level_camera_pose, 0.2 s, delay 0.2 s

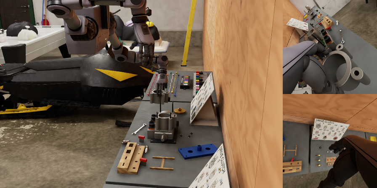R -12 301 1349, -36 89 29, 61 46 -64, 96, tips 15 -12 123, 26 105 124, 5 106 125, -16 106 122, -40 102 103. L 118 785 2241, 0 100 0, 16 0 99, 82, tips 14 -1 124, 25 -100 125, 5 -94 126, -12 -43 56, -28 -39 51. Base. Camera 1753, -1 33 94, 100 2 0
R497575587464589529561546436096t500500500i500500500m500500500r500500500l500500500 L529696810500600500516500599082t500500500i500500500m500500500r500500500l500500500 B500500500

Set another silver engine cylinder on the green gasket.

L530696811501600500516500599067t506445488i497534500m500524497 B502496500
